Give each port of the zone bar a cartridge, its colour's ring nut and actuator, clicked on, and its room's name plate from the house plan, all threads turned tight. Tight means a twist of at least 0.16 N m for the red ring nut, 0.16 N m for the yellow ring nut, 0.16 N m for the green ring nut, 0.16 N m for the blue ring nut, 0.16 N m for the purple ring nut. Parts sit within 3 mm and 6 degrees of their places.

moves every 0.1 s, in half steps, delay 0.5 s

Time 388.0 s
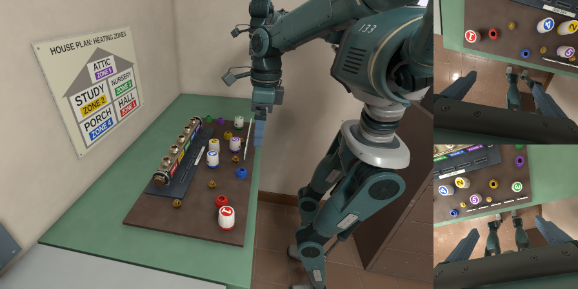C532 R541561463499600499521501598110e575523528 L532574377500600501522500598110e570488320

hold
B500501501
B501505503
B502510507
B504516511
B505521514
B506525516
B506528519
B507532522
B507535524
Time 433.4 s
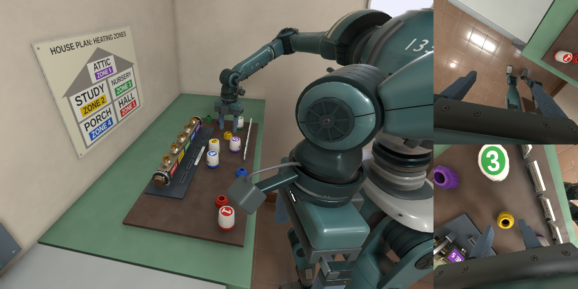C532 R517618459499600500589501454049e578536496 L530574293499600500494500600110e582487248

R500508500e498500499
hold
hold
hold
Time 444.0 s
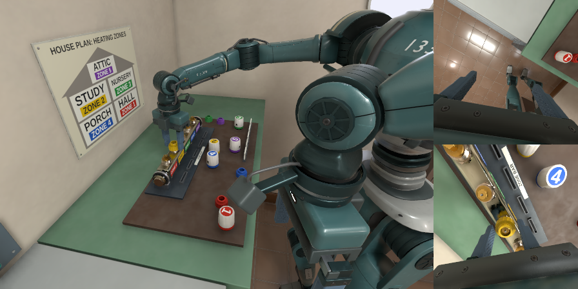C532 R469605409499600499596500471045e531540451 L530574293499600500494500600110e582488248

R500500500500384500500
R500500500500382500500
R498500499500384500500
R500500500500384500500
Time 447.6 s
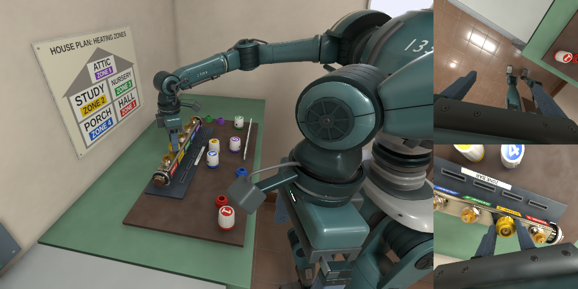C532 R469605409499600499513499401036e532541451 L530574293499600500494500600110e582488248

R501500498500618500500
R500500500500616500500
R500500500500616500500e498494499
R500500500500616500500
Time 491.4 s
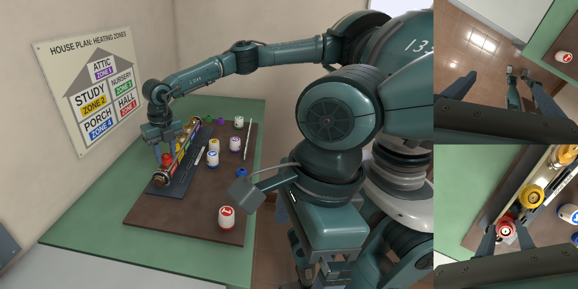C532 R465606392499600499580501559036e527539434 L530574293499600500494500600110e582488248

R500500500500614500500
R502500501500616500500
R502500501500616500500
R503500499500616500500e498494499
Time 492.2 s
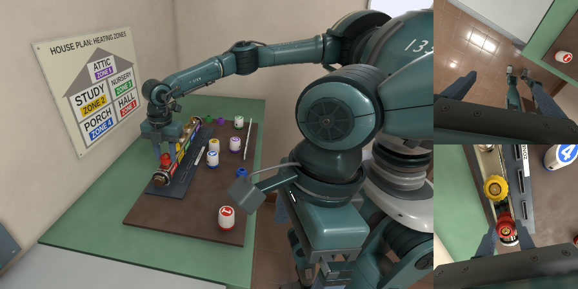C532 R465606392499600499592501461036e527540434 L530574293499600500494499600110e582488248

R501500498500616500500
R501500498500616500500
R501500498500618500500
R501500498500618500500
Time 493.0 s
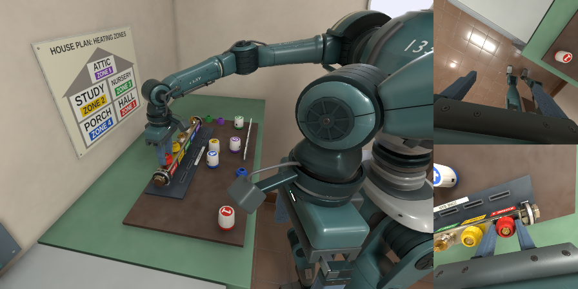C532 R465606392499600499452499412036e527539434 L530574294499600500494500600110e582488248

R501500498500548500500
R501500498500530500500
R501500498500514500500
hold
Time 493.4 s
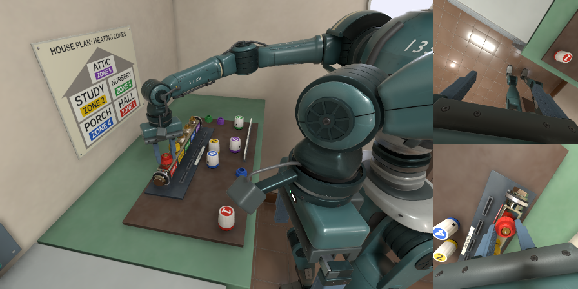C532 R465606392499600499406499467036e527540434 L530574293499600500494500600110e582488248

hold
R500500500500510500500
R500500500500516500500
hold
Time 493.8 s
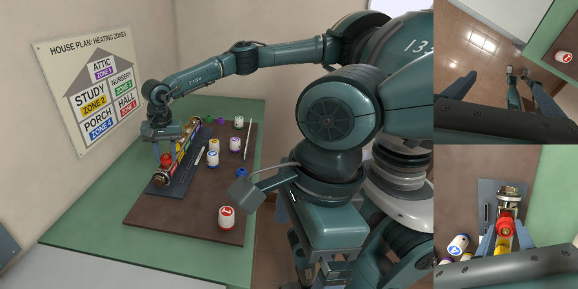C532 R465606392499600499401499489036e527540434 L530574293499600500494500600110e582488248

R500500500500506500500
hold
hold
R500500500500502500513
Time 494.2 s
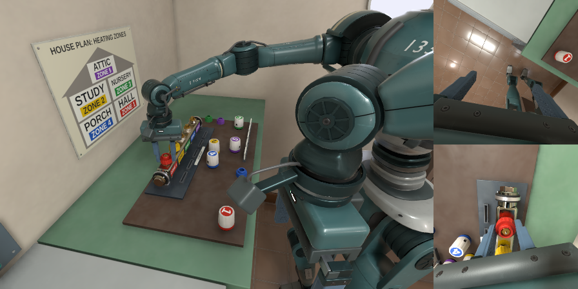C532 R465606392499600499400499494036e527540434 L530574293499600500494499600110e582488248

hold
hold
hold
hold
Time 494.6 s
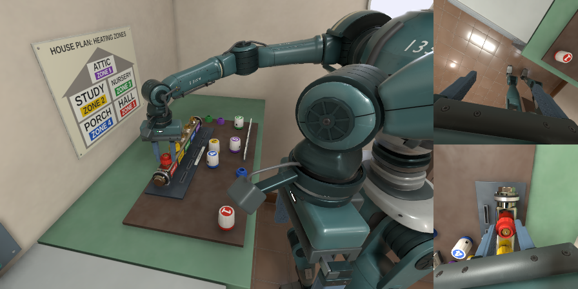C532 R465606392499600499400499496036e527540434 L530574293499600500494500600110e582488248

hold
R500486500
R500470500500498500500
R502454501500482500500
R510452501500462500500
R527464502498440499500
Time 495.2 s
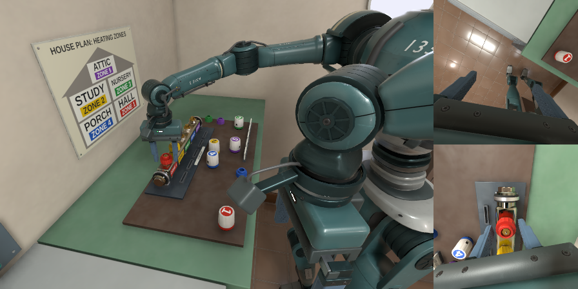C532 R465606392499600499400499497049e527540434 L530574293499600500494500600110e582488248

R545482504498424499500
R565504506501414498500
R575516507501412498500
R582524507501412498500
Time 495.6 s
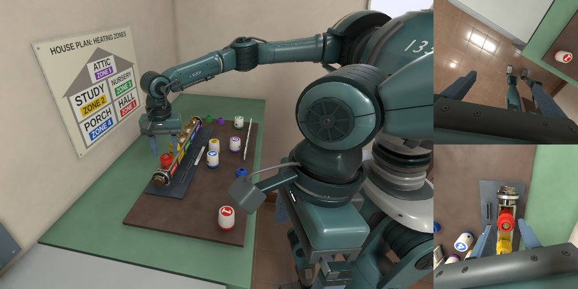C532 R466598392499600500401499484049e527536436 L530574293499600500494499600110e582488248

R584526505500412500500
R582526505500414500500e522500549
R584524505501414498500
R582524505501412498500
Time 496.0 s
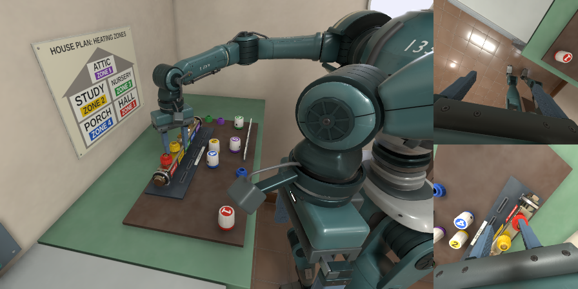C532 R478597393500600499427499432049e530535448 L530574293499600501494499600110e582488248

R584526507499412497500
R582524507498414499500
R582526507500416500500
R578528506500432500500
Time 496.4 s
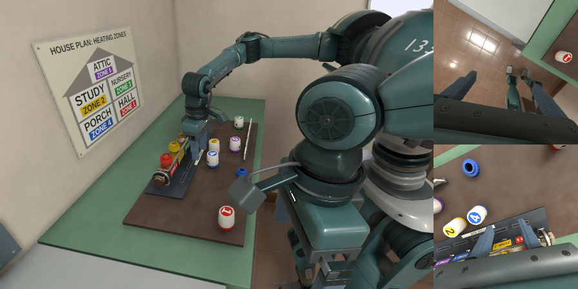C532 R495602394499600500481500402049e534535458 L530574293499600501494499600110e582487248

R572530504500450500500
R556530503500472500500
R537528503
R518524502e500504500
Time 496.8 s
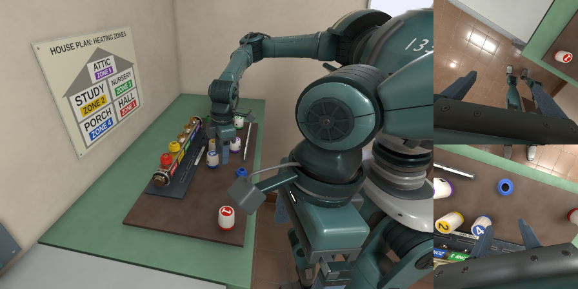C532 R513608395499600500543500410049e538537465 L530574293499600500494499600110e582487248

R506518500e499504497
R500508500e499502497
hold
hold
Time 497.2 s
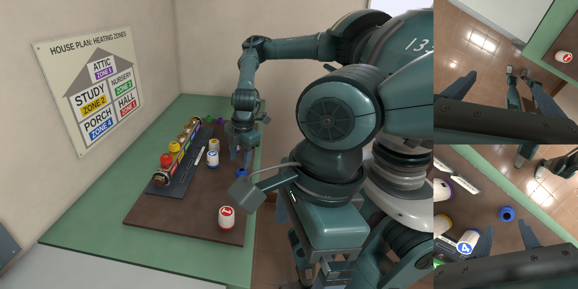C532 R525614396499600500564500423049e541540468 L530574293499600500494499600110e582487248

R500500500
R500502500
R500514500
R500526500
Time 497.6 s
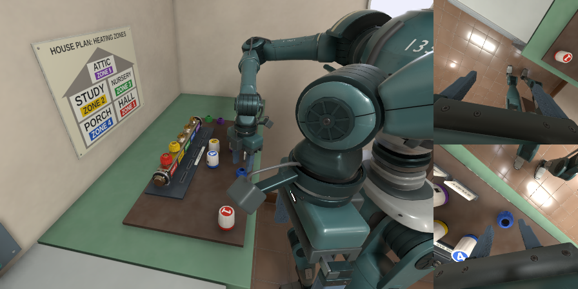C532 R526617396499600500563500422049e541541467 L530574293499600500494500600110e582487248

R500532500
R497530501
R500526500
R500516500
R500508500
hold
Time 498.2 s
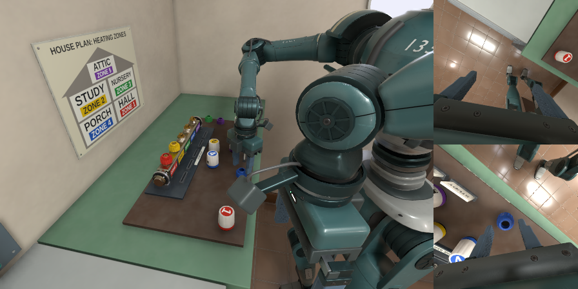C532 R526620396499600500563500422049e541543467 L530574293499600500494499600110e582487248

hold
hold
R500500500501500498460
R500500500501500498460
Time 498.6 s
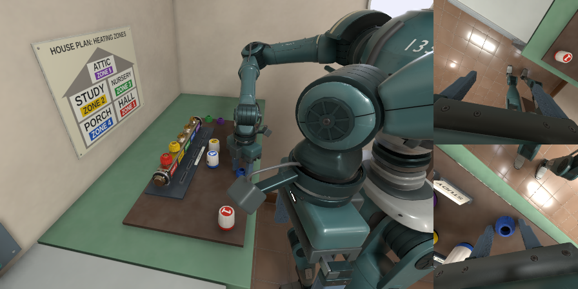C532 R525625396499600500563500422049e541545466 L530574293499600500494499600110e582487248

R500500500500500500460
R500500500500500500462
hold
hold
R500492500
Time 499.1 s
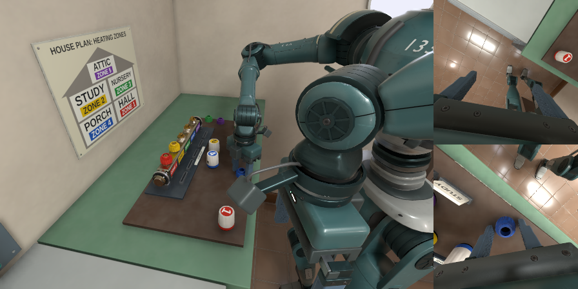C532 R525625396500600500563500422041e541545466 L530574293499600500494500600110e582487248

R497478501
R491462508500490500500
R483446516498474499500
R470440528498452499500
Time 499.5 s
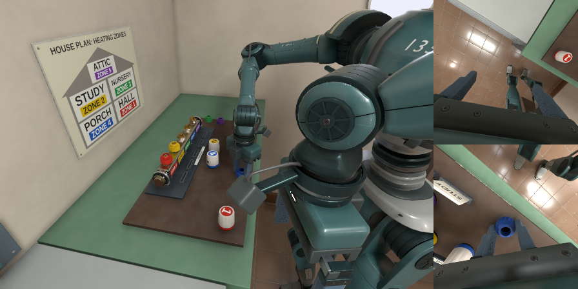C532 R525625396500600500563500422037e541545466 L530574293499600500494500600110e582487248

R458446541500432500500
R447456550500418500500
R442466553500412500500e513466519
R438472556500410500500
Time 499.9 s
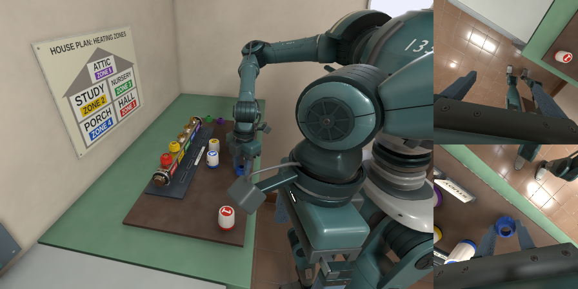C532 R524619397500600500567500426037e541541468 L530574293499600500494499600110e582487248

R440474559500412500500
R440476559500412500500
R440476559500410500500
R440476559500412500500
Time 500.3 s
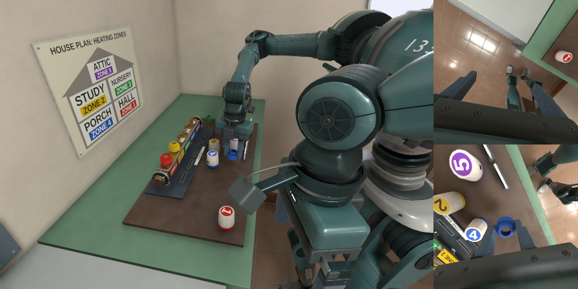C532 R515609406500600499594500467037e545533474 L530574293499600500494499600110e582487248

R438476558500414500500
R438476558500412500500
R440478557499410502500
R440478557499420502500
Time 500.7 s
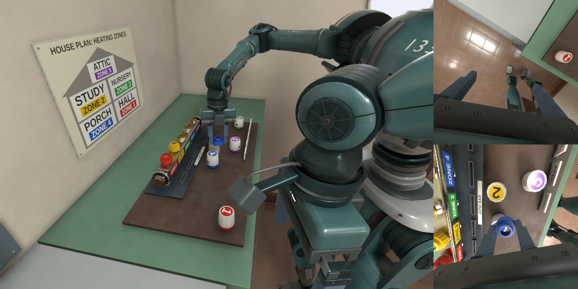C532 R502603418500600499596500530037e547530477 L530574293499600500494499600110e582487248

R441482555502438501500
R447490548502460501500
R459502537500482500500
R476512524500494500500
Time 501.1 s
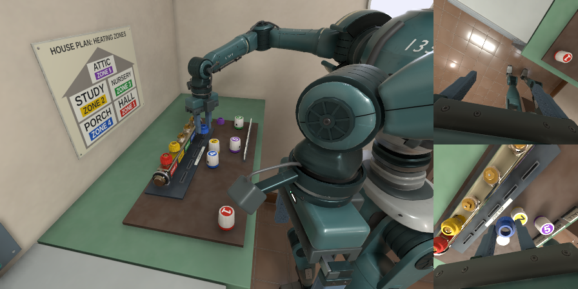C532 R490598430500600499560501580037e547529477 L530574293499600500494499600110e582487248

R491516510e494500494
R497512503
hold
R500502500
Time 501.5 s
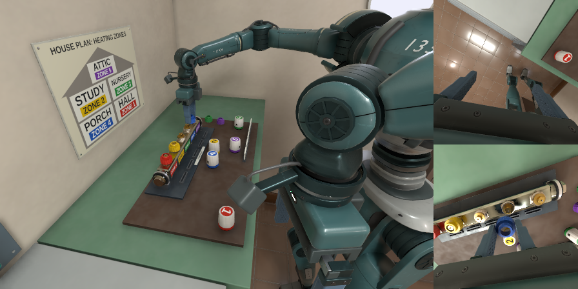C532 R478595441500600499525501597037e545529474 L530574293499600500494499600110e582487248

hold
hold
R502508501
R502518501499500502500
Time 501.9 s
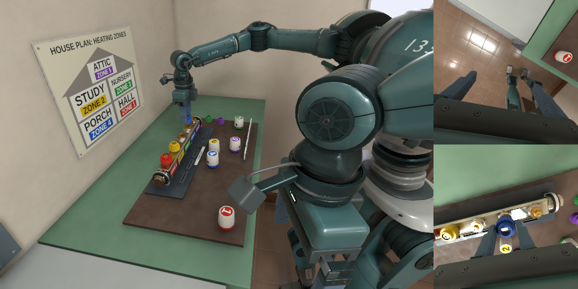C532 R476597444500600500524501597037e544529473 L530574293499600500494499600110e582488248

R502524501
R500524500
R501522498
R501518498
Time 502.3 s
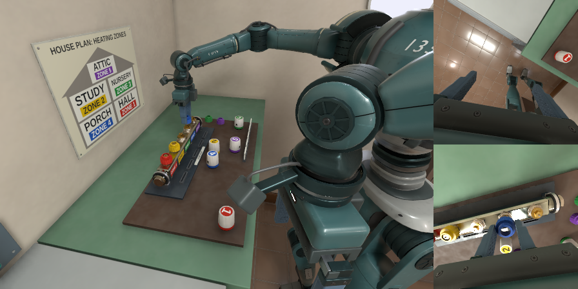C532 R476598443500600499524501597037e544530473 L530574293499600500494500600110e582488248

R498514499
R497512501500504500500
R500508500500520500500
R500506500500542500500
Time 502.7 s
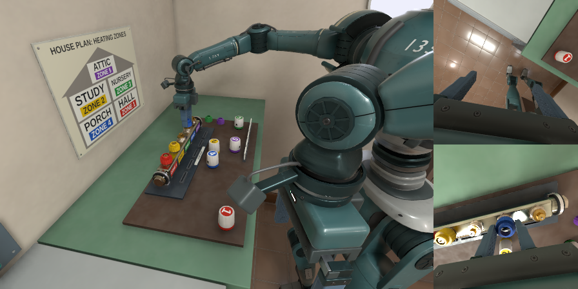C532 R476603444499600499524501597037e544532473 L530574293499600500494500600110e582488248

R500506500500572500500
R500506500500596500500
R500506500500608500500
R500506500500610500500e500496500
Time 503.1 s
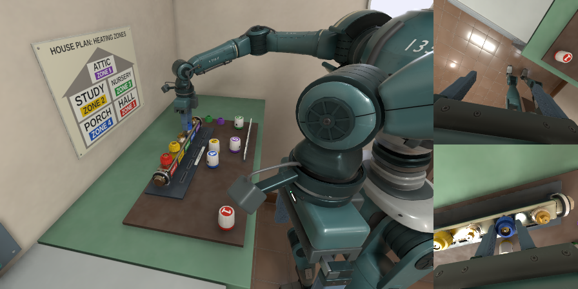C532 R476605443499600499526501596037e544533473 L530574293499600500494499600110e582487248

R500506500500612500500
R500506500500612500500
R500506500500612500500
R500504500500612500500
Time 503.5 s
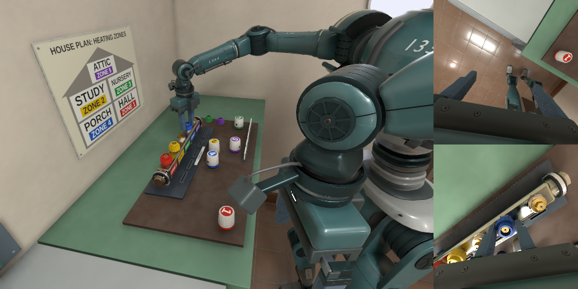C532 R476605443499600499573501569037e544533473 L530574293499600500494499600110e582488248

R502504501500610500500
R502504501500612500500e500496500
R502504501500610500500
R502504501500612500500
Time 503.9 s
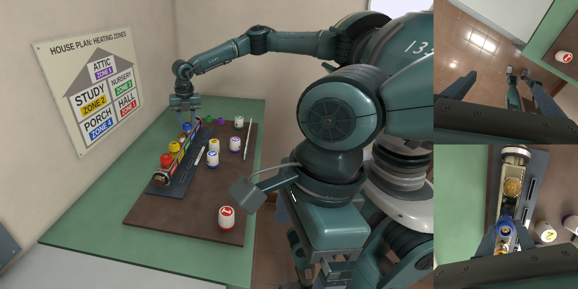C532 R476605443499600499600501496037e544532473 L530574293499600500494499600110e583488248

R502504501500612500500
R502504501500612500500
R502504501500614500500e498496499
R502504501500612500500
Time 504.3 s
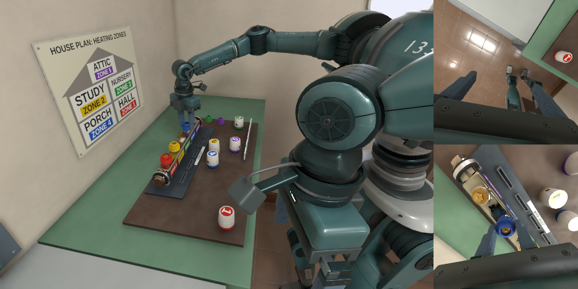C532 R476605443499600499568500426037e543532472 L530574293499600501494499600110e582487248

R502504501500612500500
R503504499500612500500
R503502499500610500500
R503502499498612499500e498494499
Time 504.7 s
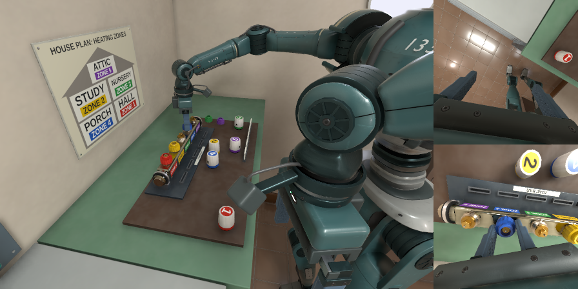C532 R476605443499600499495499400037e543532472 L530574293499600500494500600110e582487248

R503502499498612499500
R501502498500610500500
R501502498500612500500
R501502498500612500500
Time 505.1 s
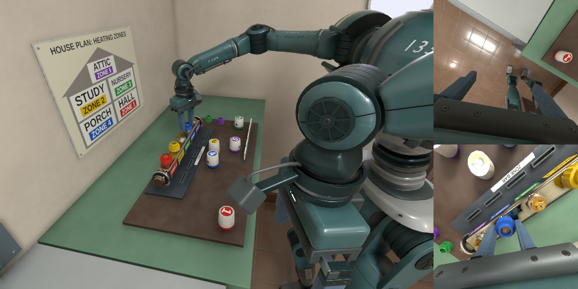C532 R476605444499600500425499434037e543531472 L530574293499600500494500600110e582488248

R501502498500610500500
R501502498500604500500
R501502498500566500500
hold
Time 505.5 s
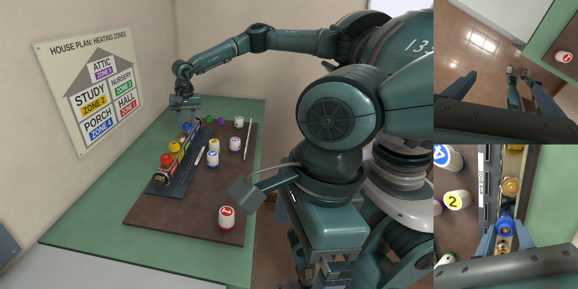C532 R476605444499600500400499508037e543530472 L530574293499600500494499600110e582488248

R500502500500504500500
hold
R500502500500500500510
R500502500500500500508
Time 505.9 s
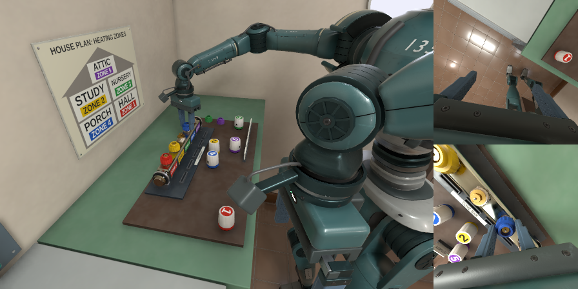C532 R476605444499600499432500574037e543530472 L530574293499600500494500600110e582488248

hold
hold
R500498500500490500500
R500498500500452500500e500496500
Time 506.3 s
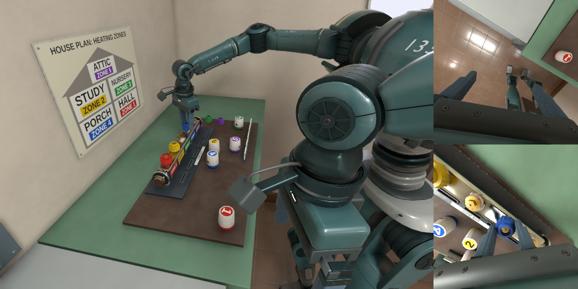C532 R476605444499600499436500577037e543530472 L530574293499600500494499600110e582488248

R498500499500412500500
R499500497500390500500
R500500500500384500500
R500500500500382500500
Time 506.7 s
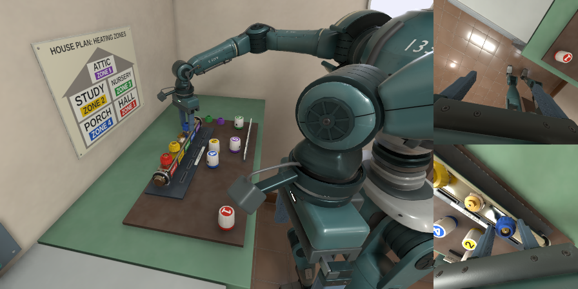C532 R476605444499600499434500576045e543531472 L530574293499600500494500600110e582488248

R500500500500386500500
R500500500500386500500e500496500
R500500500498384499500
R498500499498384499500
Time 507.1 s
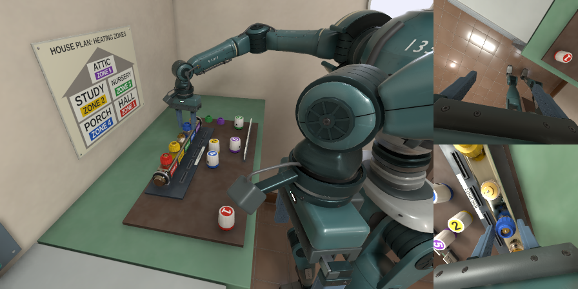C532 R476605443499600499401499514045e543531472 L530574293499600500494500600110e582488248

R500500500500382500500
R500500500499382502500
R500500500500386500500
R500502500500384500500
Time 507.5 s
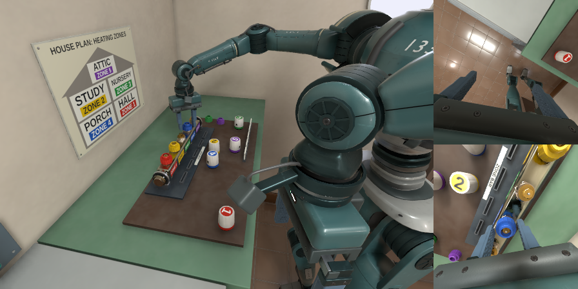C532 R476605443499600499423499436045e543531472 L530574293499600500494499600110e582488248

R501500498500382500500
R500500500500384500500e500498500
R500500500500384500500
R500500500498382499500
